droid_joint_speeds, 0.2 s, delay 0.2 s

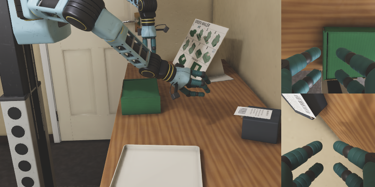R joints 93 45 -134 93 -17 -31 -9, 644 -224 141, 86 21 -47, -49 60 -63, 14, tips 19 -15 131, 19 15 131, -19 15 131, -19 -15 131. L joints 95 41 -106 106 -87 72 -24, 453 121 184, 1 -9 -100, 5 -99 9, 20, tips 18 18 131, 19 -18 131, -19 -18 131, -19 18 131. Torso joints 791. Base. Camera 460 -1335 534, -4 94 -34, 100 2 -5

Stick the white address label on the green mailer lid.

[-0.42, -0.53, 0.23, -0.78, 0.70, -0.54, -1.03, 0.87, 0.000, 0.000, 0.000, 0.000, 0.000, 0.000, 0.000, 0.000, 0.000, 0.000, 0.000, 0.000, 0.00, 0.00, 0.00, 0.01, -0.01, -0.01, 0.01, 0.82, 0.000, 0.000, 0.000, 0.000, 0.000, 0.000, 0.000, 0.000, 0.000, 0.000, 0.000, 0.000, 0.004, 0.000, 0.000, 0.00]
